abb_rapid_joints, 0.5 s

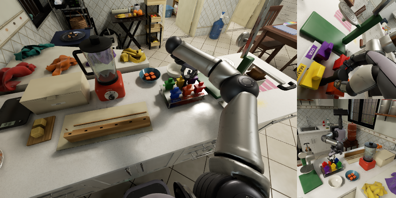R joints 103 46 79 69 -113 -115 123, 543 -361 152, 0 -2 -100, -32 -95 2, 23, tips 13 21 104, 21 55 105, 5 57 105, -9 36 47. Torso joints 806. Base. Head -16 50. Camera 125 -25 564, 61 -18 -77, -28 -96 0
MoveAbsJ [103.3,46.1,79.0,68.6,-112.6,-115.3,123.1], vmax, fine, tool0;
g_MoveTo 22.9;
Set_thumb [12.6,20.5,103.9];
Set_index [20.5,55.4,105.0];
Set_middle [4.7,56.6,105.4];
Set_ring [-9.1,36.4,46.6];
Set_torso [805.7];
Set_base [0.0,0.0,0.0];
Set_head [-16.2,50.4];

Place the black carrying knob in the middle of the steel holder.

MoveAbsJ [103.2,45.9,79.0,68.6,-112.2,-115.5,123.0], vmax, fine, tool0;
g_MoveTo 27.7;
Set_thumb [12.2,17.6,104.0];
Set_index [20.4,59.1,105.4];
Set_middle [4.8,59.8,105.6];
Set_ring [-8.6,35.9,47.0];
Set_base [-0.1,0.0,0.0];
